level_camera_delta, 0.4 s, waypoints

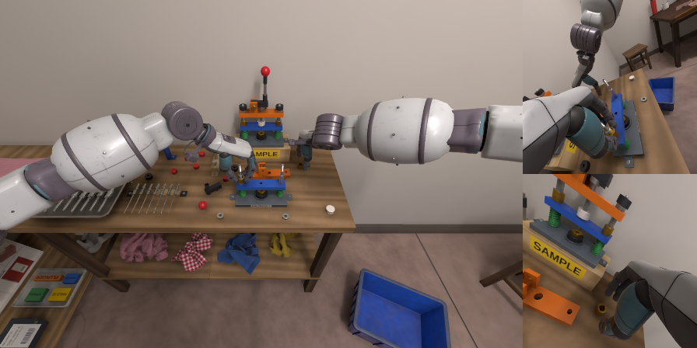R 163 569 628, 0 100 6, 0 -6 100, 48, tips 21 24 154, 34 92 154, 9 92 154. L -67 510 484, 4 100 0, -94 4 -34, 13, tips 22 -40 153, 34 -75 154, 9 -71 154. Base. Head 0 46. Camera 619, 0 72 69, 100 0 0

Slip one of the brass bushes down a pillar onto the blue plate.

R499500501500500500501t500500500m500500500 L500510500499501500487t501488496i499507498m500505498 B500500500
